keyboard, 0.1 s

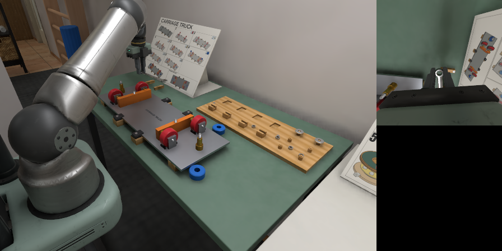R -221 383 1057, -1 100 1, 63 0 78, 18. Base. Camera 423, 1 55 84, 100 -1 0

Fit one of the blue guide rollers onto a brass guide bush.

> a3 f7 w2 x7
